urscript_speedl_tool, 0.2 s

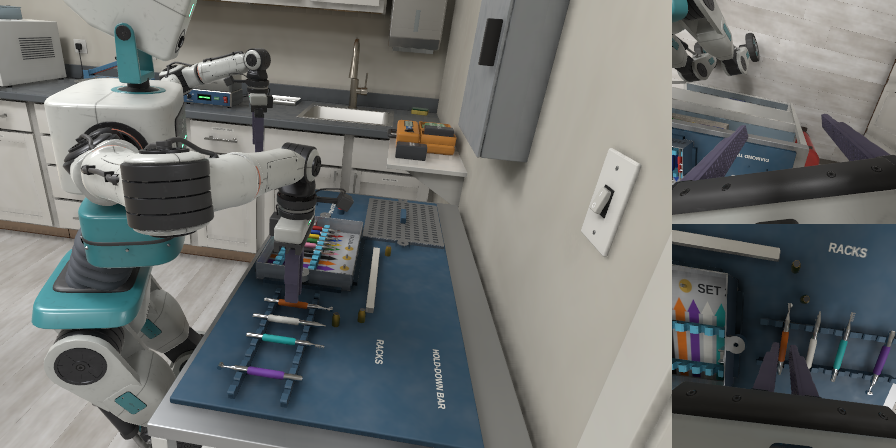R -48 476 707, 0 100 0, -14 0 -99, 18. L -222 373 1357, 0 100 0, -22 0 98, 128. Base. Camera 533, 3 42 91, 100 -7 0

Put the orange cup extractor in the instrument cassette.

speedl(in_tool([-0.001, 0.000, 0.070, 0.00, 0.00, 0.00]), a=5) # right
rq_move(219) # right
speedl(in_tool([0.000, 0.000, 0.000, 0.00, 0.00, 0.00]), a=5) # left
rq_move(0) # left
set_base([0.000, 0.000, 0.00])
